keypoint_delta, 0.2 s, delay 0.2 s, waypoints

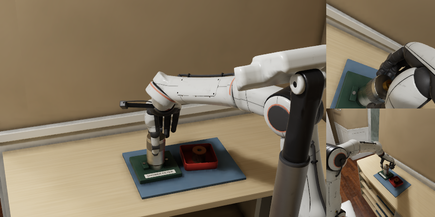R 2 973 1408, 1 100 -1, -4 2 100, 65, tips 21 23 177, 30 110 178, 6 109 178, -18 111 173, -39 113 155. Base. Camera 1095, 1 52 86, 100 -3 0

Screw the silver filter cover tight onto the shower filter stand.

R502499500532500504462499496t500500500i500500500m500500500r500500500l500500500 B500500500
